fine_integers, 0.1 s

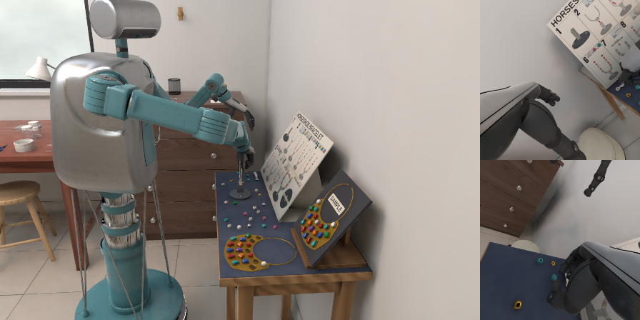R 491 80 31, -2 0 -100, 56 83 -1, 8, tips 18 31 107, 18 64 108, 6 44 74. L 479 279 158, 0 0 -100, -100 0 0, 96, tips 15 12 123, 21 -106 124, 4 -106 125. Base. Camera 360 -1212 581, 8 93 -36, 100 -8 2
49121,7986,3130,-9136,-29899,64,766,1783,3111,10667,1769,6367,10818,587,4387,7441,47940,27908,15776,-22201,22201,-9,9600,1515,1195,12311,2121,-10563,12425,411,-10616,12531,0,0,0

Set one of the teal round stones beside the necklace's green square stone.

50517,9192,699,-9174,-29968,-48,794,1771,3036,10654,1761,6314,10807,579,4396,7461,47935,27876,15814,-22200,22207,-25,9600,1514,1195,12310,2121,-10563,12425,411,-10616,12530,1,-3,0
